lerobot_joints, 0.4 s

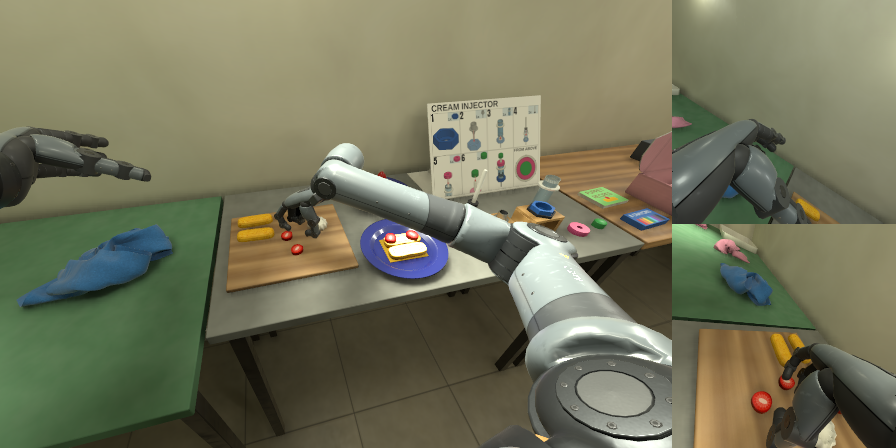R joints 49 56 -41 100 74 -64 13, 635 -152 60, -10 10 -99, 82 57 -3, 24, tips 18 19 107, 26 74 109, 6 44 75, -13 40 66. L joints 48 69 -12 121 -123 70 -75, 574 112 331, 49 -70 -52, -84 -55 -5, 96, tips 17 13 122, 29 -106 123, 6 -107 125, -18 -107 121. Torso joints 587. Base. Head -23 39. Camera 129 -34 503, 71 -31 -63, -40 -92 0
{"right_j1.pos": 48.5, "right_j2.pos": 56.1, "right_j3.pos": -41.5, "right_j4.pos": 100.5, "right_j5.pos": 73.6, "right_j6.pos": -63.9, "right_j7.pos": 13.3, "right_grip.pos": 25, "right_thumb_x.pos": 17.7, "right_thumb_y.pos": 18.7, "right_thumb_z.pos": 107.3, "right_index_x.pos": 26.4, "right_index_y.pos": 73.9, "right_index_z.pos": 108.9, "right_middle_x.pos": 5.6, "right_middle_y.pos": 43.7, "right_middle_z.pos": 74.6, "right_ring_x.pos": -13.1, "right_ring_y.pos": 40.4, "right_ring_z.pos": 66.4, "left_j1.pos": 47.9, "left_j2.pos": 69.2, "left_j3.pos": -12.3, "left_j4.pos": 120.7, "left_j5.pos": -123.3, "left_j6.pos": 70.0, "left_j7.pos": -74.7, "left_grip.pos": 100, "left_thumb_x.pos": 16.8, "left_thumb_y.pos": 12.6, "left_thumb_z.pos": 122.0, "left_index_x.pos": 29.1, "left_index_y.pos": -106.0, "left_index_z.pos": 123.5, "left_middle_x.pos": 5.6, "left_middle_y.pos": -106.9, "left_middle_z.pos": 124.6, "left_ring_x.pos": -18.0, "left_ring_y.pos": -107.0, "left_ring_z.pos": 121.0, "t1.pos": 586.8, "forward.pos": 0.0, "left.pos": 0.0, "turn_left.pos": 0.0, "pan.pos": -23.3, "tilt.pos": 39.1}

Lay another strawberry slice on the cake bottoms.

{"right_j1.pos": 44.6, "right_j2.pos": 56.4, "right_j3.pos": -48.1, "right_j4.pos": 107.1, "right_j5.pos": 55.6, "right_j6.pos": -58.8, "right_j7.pos": 24.7, "right_grip.pos": 24, "right_thumb_x.pos": 17.9, "right_thumb_y.pos": 18.9, "right_thumb_z.pos": 107.3, "right_index_x.pos": 26.7, "right_index_y.pos": 73.6, "right_index_z.pos": 108.5, "right_middle_x.pos": 5.6, "right_middle_y.pos": 43.7, "right_middle_z.pos": 74.1, "right_ring_x.pos": -13.2, "right_ring_y.pos": 40.4, "right_ring_z.pos": 65.7, "left_j1.pos": 47.9, "left_j2.pos": 69.2, "left_j3.pos": -12.3, "left_j4.pos": 120.7, "left_j5.pos": -123.4, "left_j6.pos": 70.0, "left_j7.pos": -74.6, "left_grip.pos": 100, "left_thumb_x.pos": 16.8, "left_thumb_y.pos": 12.6, "left_thumb_z.pos": 122.0, "left_index_x.pos": 29.1, "left_index_y.pos": -105.9, "left_index_z.pos": 123.5, "left_middle_x.pos": 5.6, "left_middle_y.pos": -106.9, "left_middle_z.pos": 124.6, "left_ring_x.pos": -18.0, "left_ring_y.pos": -107.0, "left_ring_z.pos": 121.0, "t1.pos": 587.1, "forward.pos": 0.0, "left.pos": 0.0, "turn_left.pos": 0.0, "pan.pos": -23.3, "tilt.pos": 39.1}
